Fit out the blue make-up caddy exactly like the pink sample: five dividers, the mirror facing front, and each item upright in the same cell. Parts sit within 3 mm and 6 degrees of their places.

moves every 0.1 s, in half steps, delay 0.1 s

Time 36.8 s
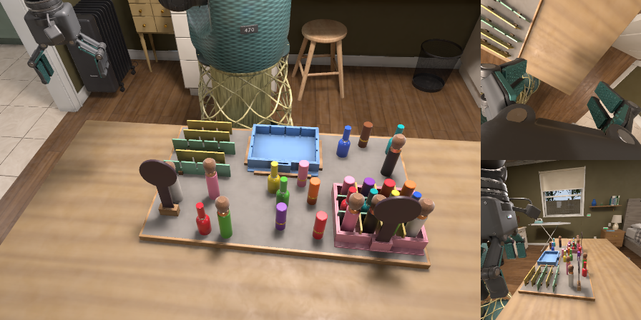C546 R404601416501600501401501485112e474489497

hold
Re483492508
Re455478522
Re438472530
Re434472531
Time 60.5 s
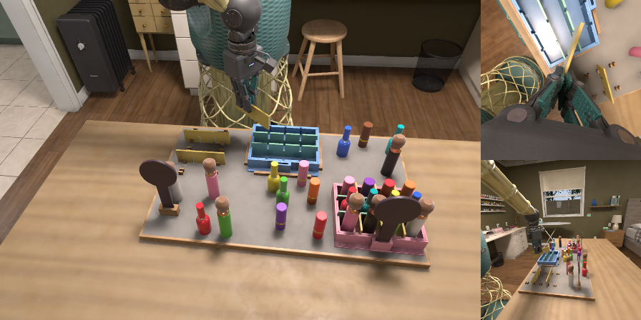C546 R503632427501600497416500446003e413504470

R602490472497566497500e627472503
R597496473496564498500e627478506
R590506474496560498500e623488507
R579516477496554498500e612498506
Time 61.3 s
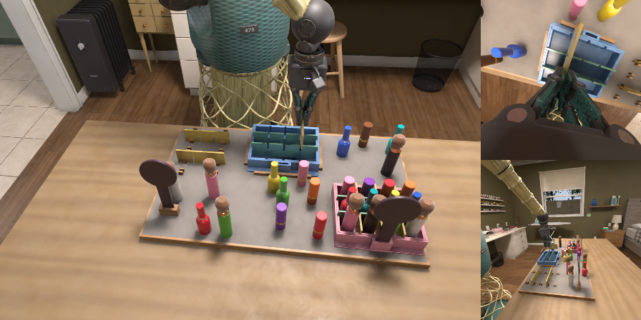C546 R533638419499600494401500512003e456502470

R500516500e506506495
R500506500
hold
hold
hold
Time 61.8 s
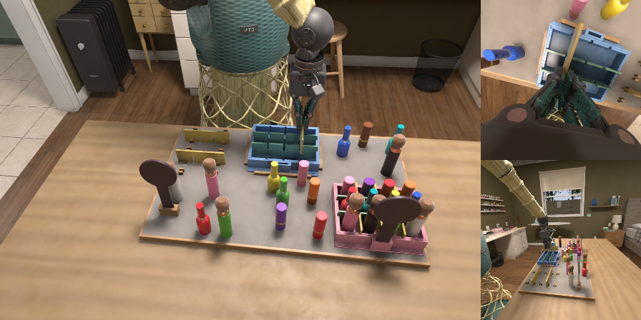C546 R533641419499600493401500512003e457503469

R500510503
R500522503499502499500
R501524501
R501518501
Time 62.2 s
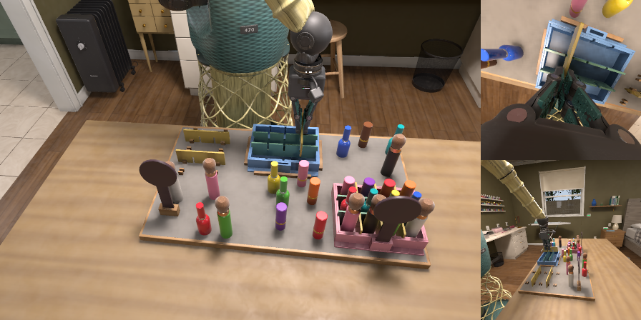C546 R533644419500600493401501513003e459504469

R500512503
R500510503
R500508503
R500506503
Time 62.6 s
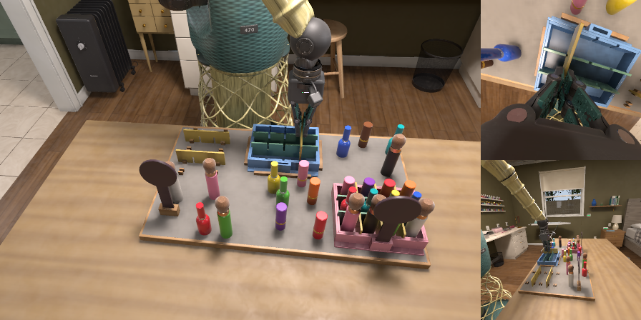C546 R533647419500600493401501513003e460504468

R501504501506500500500
R500504497510500499500
R500508497510500499500
R500510497507500499500
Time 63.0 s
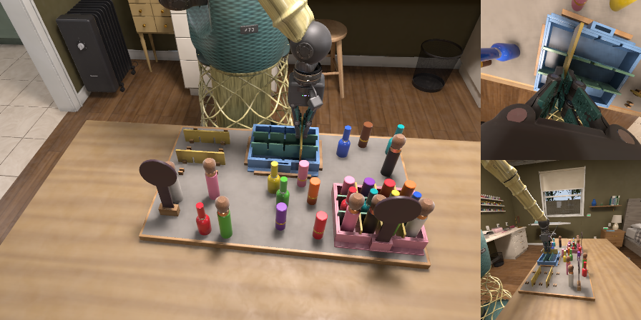C546 R533648419500600498401500513003e458507464

R500518500
R499524499e502514485
R500524500
R500518500
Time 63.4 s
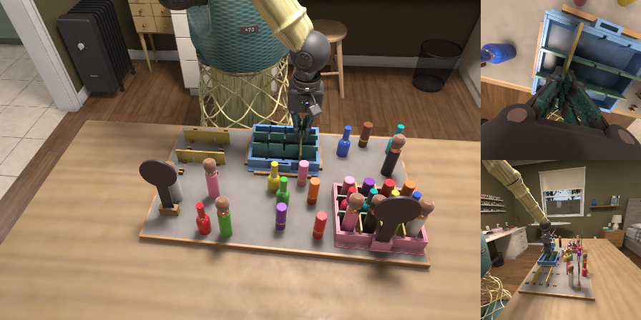C546 R533653419500600500401500513003e458510461

hold
R500502500
hold
hold
R500502500500500500512
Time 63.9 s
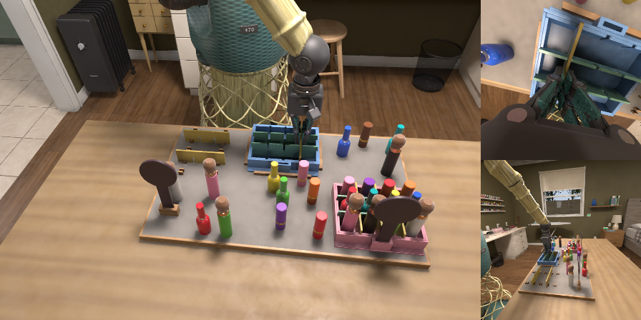C546 R533653419500600500401500513003e458511460

hold
hold
hold
R501492501
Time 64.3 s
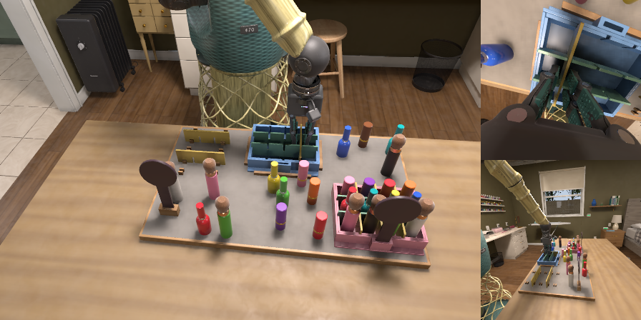C546 R533654418500600500401500513018e458511460

R501480501
R499464501
R494444500500496500500
R479436503500486500500e447476519
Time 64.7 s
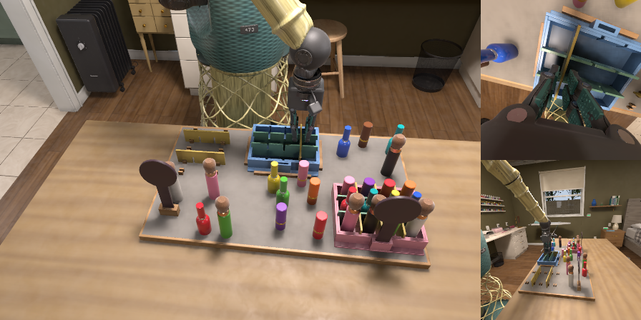C546 R533646419500600500401500511018e455507463

R454442506500470500500e420482513
R430456510500454500500e398490507
R412468510500442500500e381500503
R403482513501436501500e374510502
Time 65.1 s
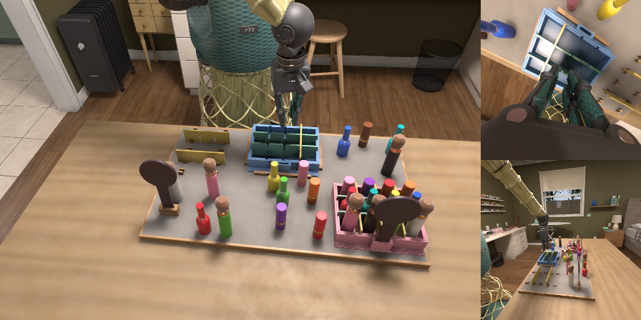C546 R521636420501600499401501485018e440505465

R399492514501434501500e371520501
R398498512501434501500e374526504
R398500512501432501500e375532509
R399504514500432503500e376538513
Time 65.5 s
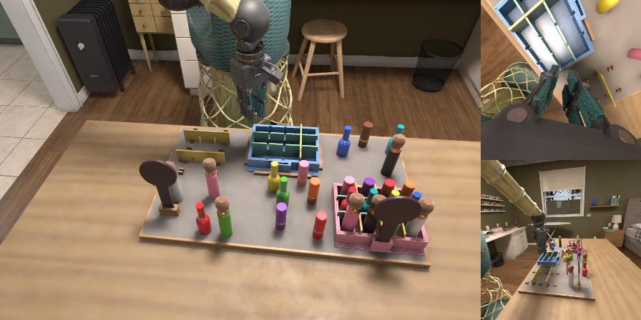C546 R496634423501600500425501434018e405510467

R399510514500434503500e380542517
R399516514501436501500e383548520
R403520513501436501500e390550522
R417530511499444501500e411548519
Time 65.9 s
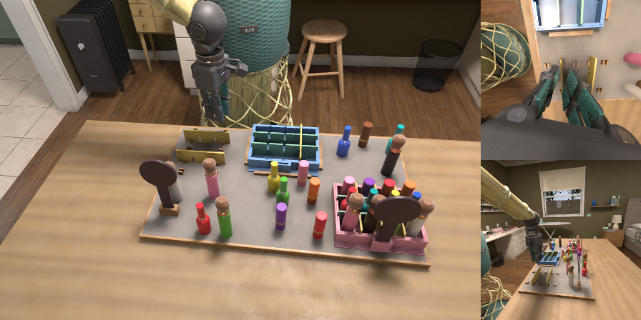C546 R476637425501600500460500408018e384518470

R437542509499458501500e439542510
R462542505501474501500e469532499
R484536501e493518490
R497524500e503508489
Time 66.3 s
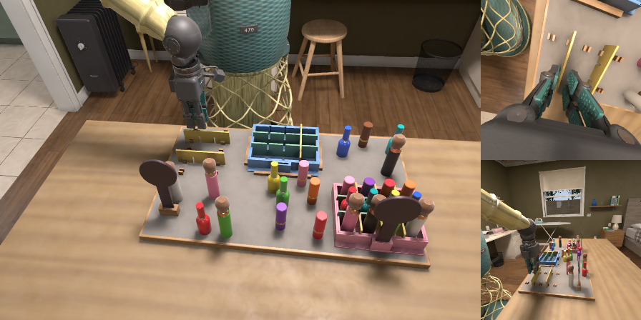C546 R464646427501600500488500401018e369528471

hold
hold
hold
hold
hold
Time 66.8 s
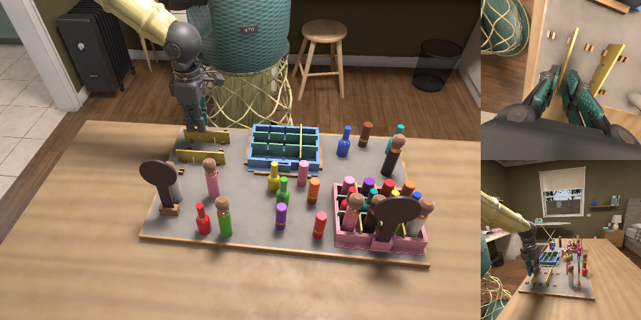C546 R464647427500600500487500401018e370529471

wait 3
R501514499499498501500
R501528499
R500534500
R500530503
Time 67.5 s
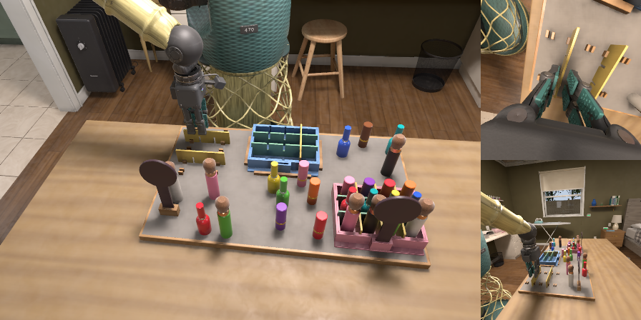C546 R464650426500600500488499401018e371529469

R500518503
R500506500
hold
hold
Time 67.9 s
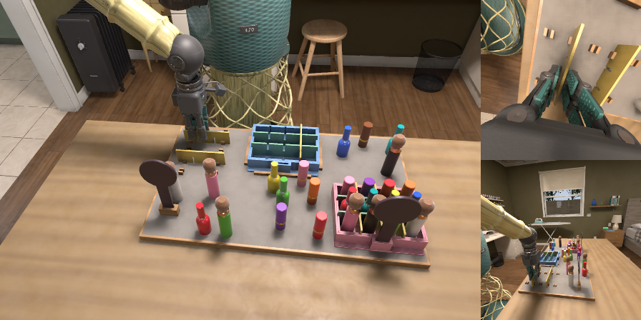C546 R464654427500600500488499401018e372530467

R501500501500500500482
hold
hold
hold
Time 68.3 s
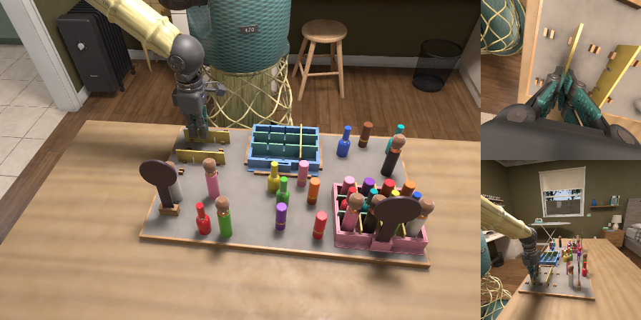C546 R464655427500600500488499401003e372530467

R500496500
R500486500e494502505
R503474500500502500500e493496510
R510460499500508500500e499486514
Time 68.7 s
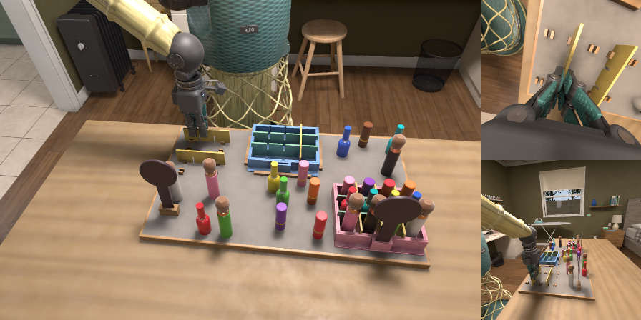C546 R464652427500600500487500401003e371530468

R521446497500516500500e511474515
R545444496500532500500e535462506
R567450493500548497500
R580460489500558497500
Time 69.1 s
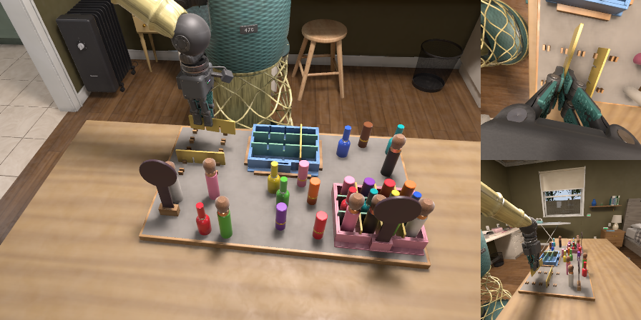C546 R473640426500600499464500407003e379522470

R585466490499564496500
R585472490497566497500e595450494
R585476490497566497500e596454496
R585480490497564497500e600456500
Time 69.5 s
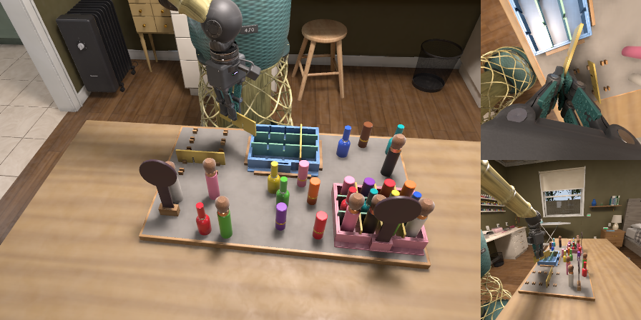C546 R492634424501600498424499435003e401510469

R585482490497566497500e606458506
R584486491497566497500e611460509
R583490489496564498500e613466511
R580500489496560498500
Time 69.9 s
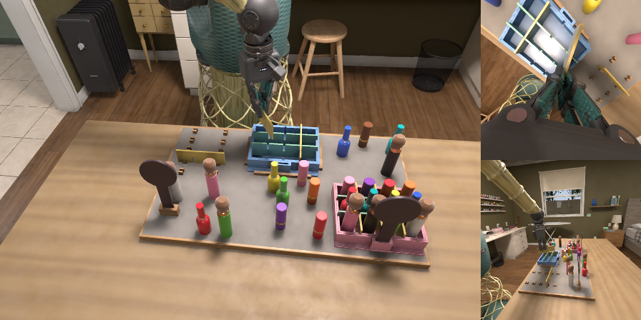C546 R511631421500600495402499480003e426501470

R571512492496554498500
R550528495499540499500
R530538497499524499500
R511536498
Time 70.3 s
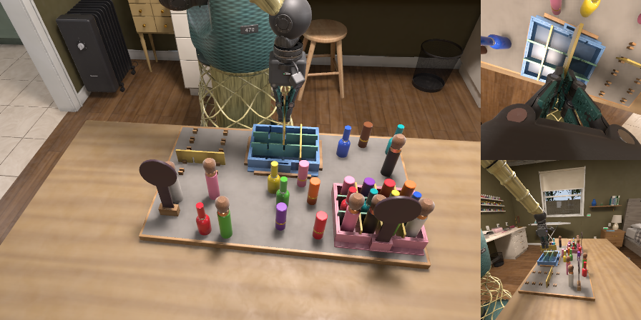C546 R523637420499600494401500511003e445500471

R501526499500502500500e512510489
R499514501e502508490
R500506500e500502497
hold
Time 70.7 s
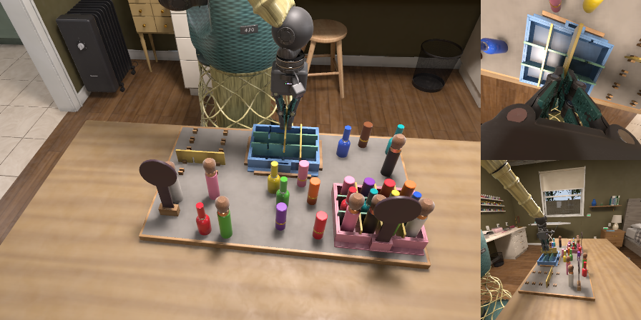C546 R523640420499600494401500512003e447502469

hold
hold
R499510501499500499500
R499522501
R501522501
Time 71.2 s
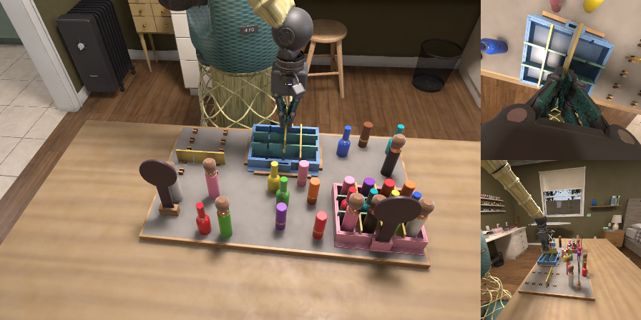C546 R523641420499600493401500512003e448502469

R501518501
R499512501
R499508501
R501506501
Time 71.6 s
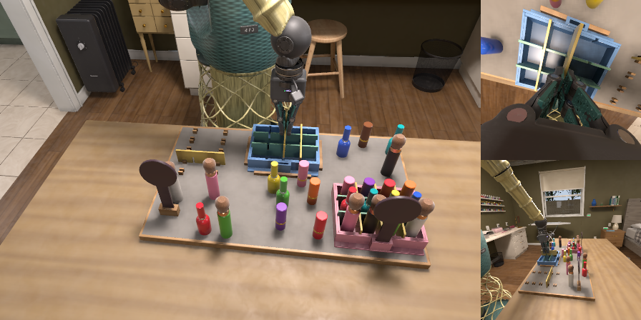C546 R523646420500600493401500512003e450503468

R501506504
R501504501504500499500
R500504497509500498500e474520475
R499508496510502499500
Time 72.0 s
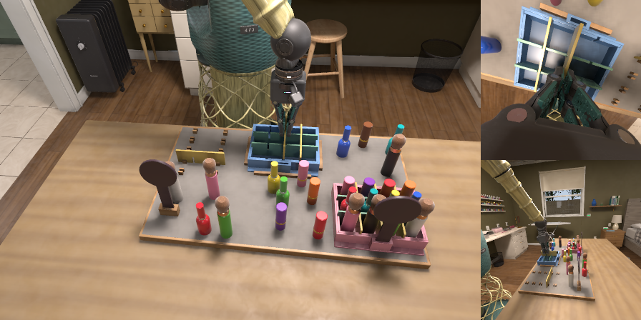C546 R523647420500600495401500512003e448505465

R500512497507502499500
R501518499504500499500
R500524500
R500524500
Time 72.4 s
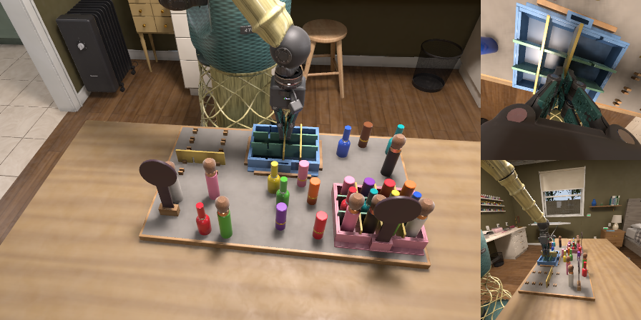C546 R523650420501600500401501512003e448509461

R501516501
R501508501
Re499504496
hold
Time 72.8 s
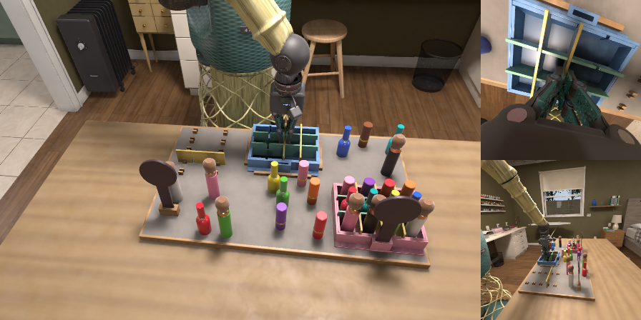C546 R523653420500600500401500512003e449510460

hold
R500502500499500501512
hold
R500500500499500499500
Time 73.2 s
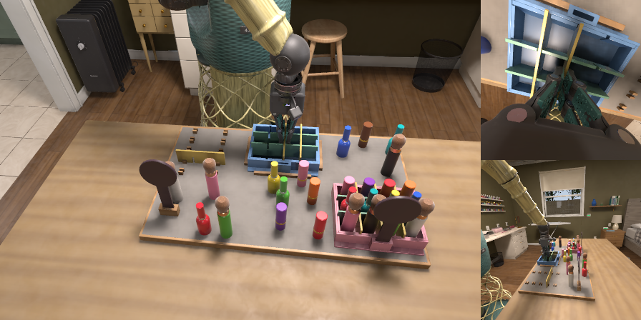C546 R523653420500600500401500512017e449510460

hold
hold
R501488499
R501474499
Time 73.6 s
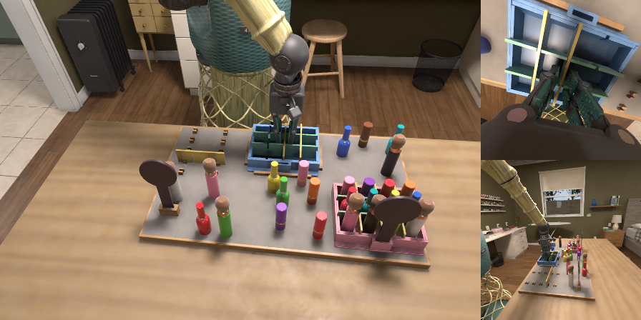C546 R523653420501600500401501512018e448509460

R497452500500498500500
R490438501500492500500e458480519
R471438494500478500500e433488513
R447450489501462501500e412500505
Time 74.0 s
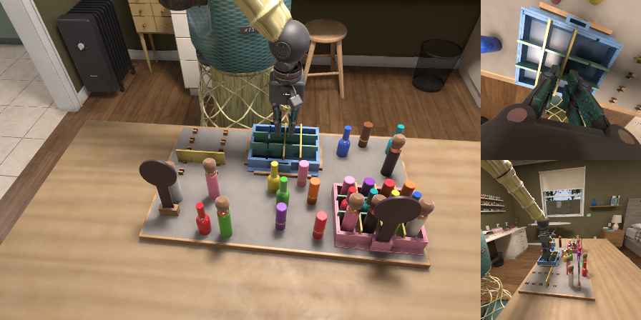C546 R522644420501600499400501510018e443506464

R427462485501448501500e392512498
R417476484500438500500e383524493
R412488483500434500500e383532493
R412494483501434501500e388538497
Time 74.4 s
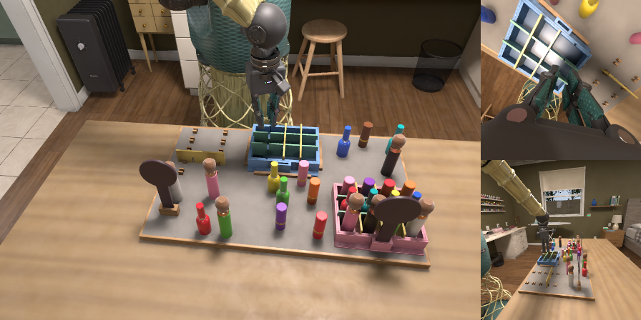C546 R504635416501600500406501466018e413510464

R413498482500436503500e394542500
R413502482499436501500
R410506482501434501500
R410512482501434501500
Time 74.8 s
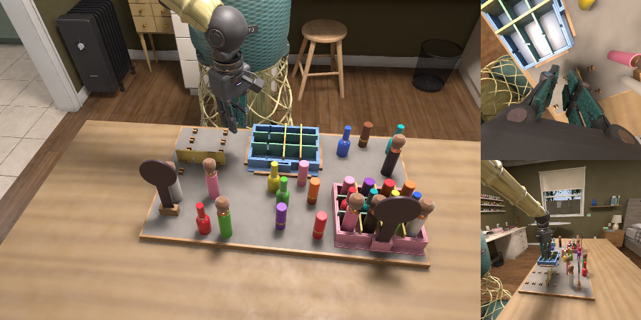C546 R487634412501600500429500429018e395517464

R414518483499436501500e410552509
R420524484499440501500e419554509
R434534487499450501500e442548505
R454544491500464503500e463538498
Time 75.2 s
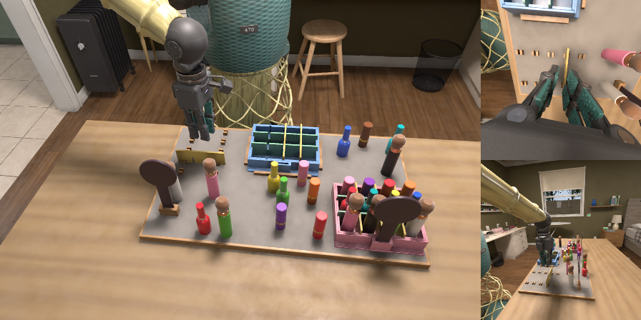C546 R466639408501600500475500403018e372531466

R479538495500482503500
R494528500
R501514501500500500500
hold
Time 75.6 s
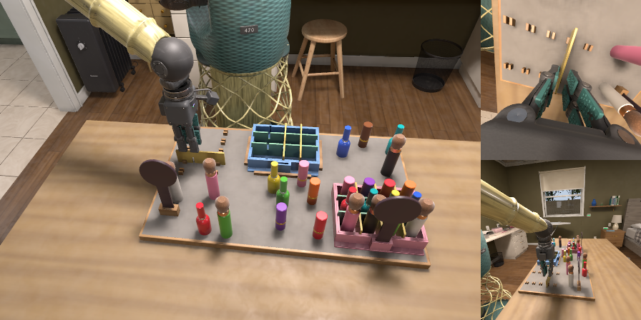C546 R461646407500600500487500401018e371535465

hold
hold
R503514500
R503528500
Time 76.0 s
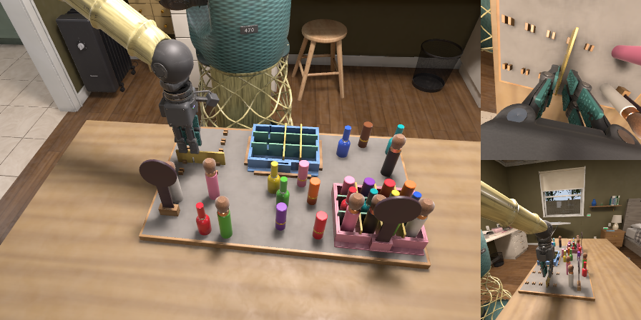C546 R461647407500600500487500401018e371535464

R501534499
R500532500
R501518501
hold
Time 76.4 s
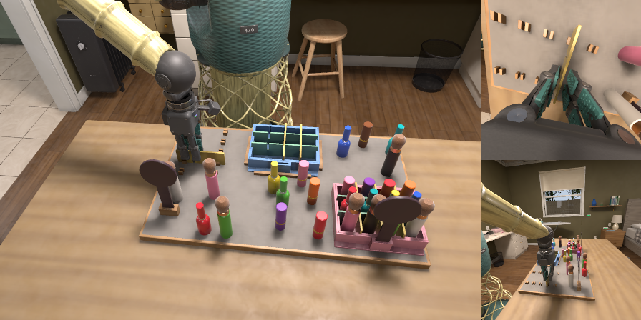C546 R461654407500600500487500401018e373537462

hold
hold
R500500500500498500482
hold
hold
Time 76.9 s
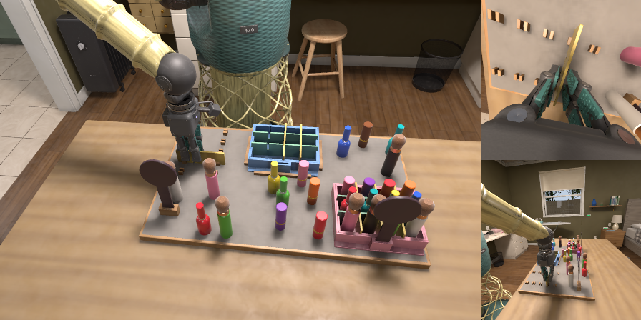C546 R462654407500600500488500401017e373537462

hold
R500496500
R500484500e494498505
R503470500500502500500e493492510
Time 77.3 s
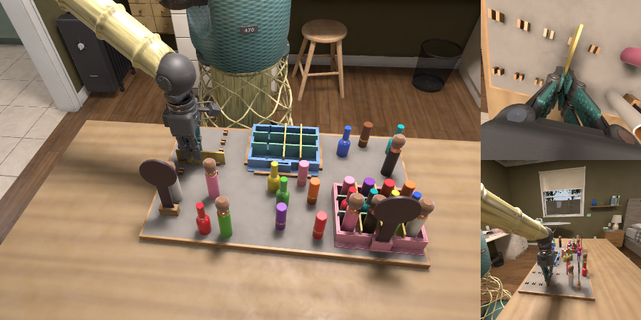C546 R461654407500600500488500401003e372537462

R514452503500512500500e502480514
R531440510499524499500e516466515
R553442516499544499500e536452510
R570448520499562499500e559442505
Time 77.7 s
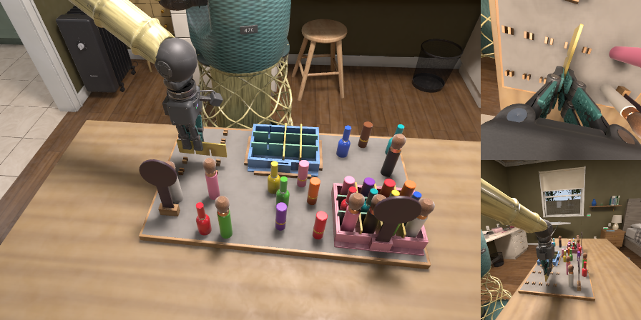C546 R464645408501600499479500402003e373533465

R580460522500568497500e573440503
R583466522499570496500e581440502
R581472523497572497500e586440505
R581478523497572497500e596440510
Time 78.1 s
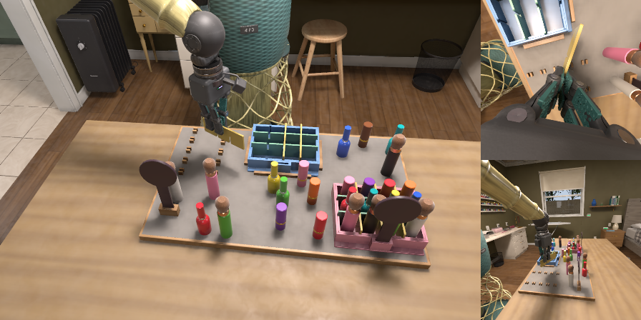C546 R483634413502600497429499429003e394516466

R583482522497572497500e601442516
R583486522497572497500e607446519
R580494522497572497500e612450519
R573504520497566497500e612458519
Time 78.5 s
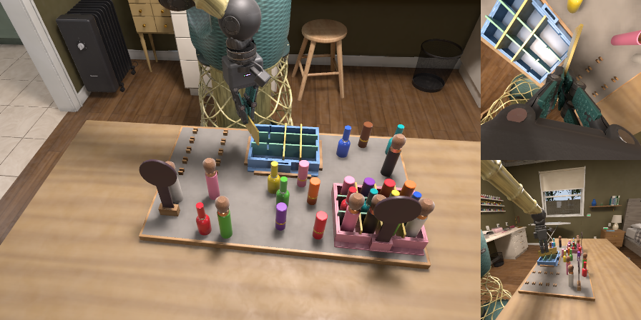C546 R499631418501600495404499471003e412506469

R556522517497550500500e596474510
R536538510499534499500
R517540504499518499500
R503532500
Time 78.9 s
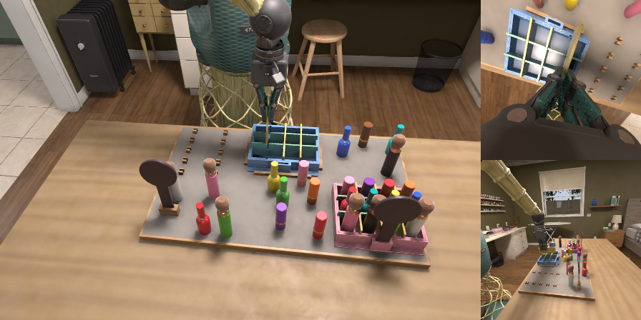C546 R512637421499600493401500512003e436500471

R501516501
R499506501
hold
R500500500
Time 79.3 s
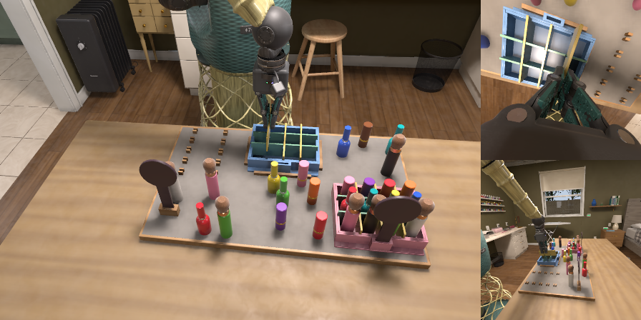C546 R512641421499600493401500512003e437501470

hold
hold
R500510500
R500520500
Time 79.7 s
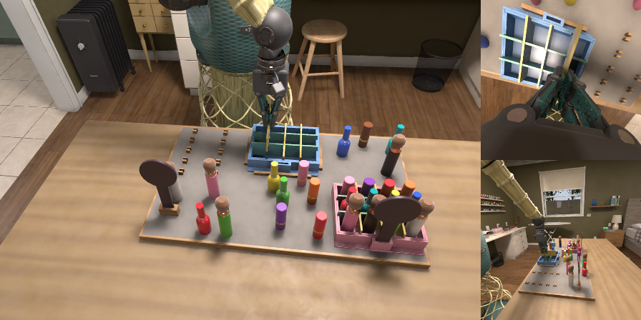C546 R512641421499600493401500512003e437501469

R500522500
R501518501
R500512503
R501508501
